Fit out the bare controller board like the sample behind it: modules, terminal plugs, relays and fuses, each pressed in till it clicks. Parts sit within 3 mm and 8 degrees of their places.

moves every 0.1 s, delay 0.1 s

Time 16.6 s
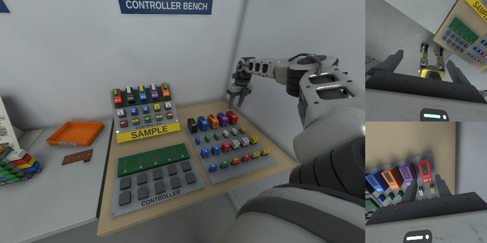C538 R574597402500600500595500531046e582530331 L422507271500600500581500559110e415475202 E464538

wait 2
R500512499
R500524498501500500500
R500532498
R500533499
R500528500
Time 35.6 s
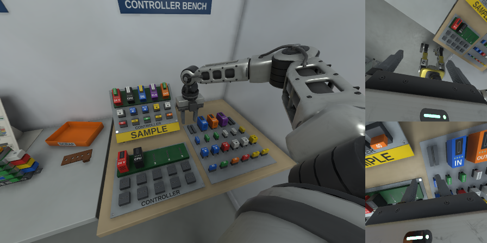C538 R516599376499600500595501531046e574527334 L422507270500600500581500559110e415475202 E464538

R533504526e506502498
R525505521e503503499
R517508514e500505501
R509509508
R504506503
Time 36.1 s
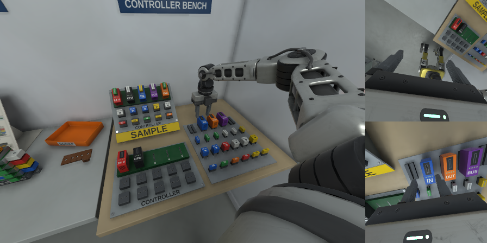C538 R530602387500600500595500531046e575529334 L422506271500600500581500559110e415475203 E464538

hold
hold
hold
R500514500
R500527500
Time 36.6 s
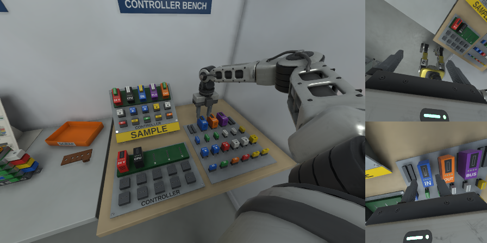C538 R531605388500600500595500531046e575530334 L422507271500600500581500559110e415475203 E464538

R500528500
R500521500
R500511500
hold
hold
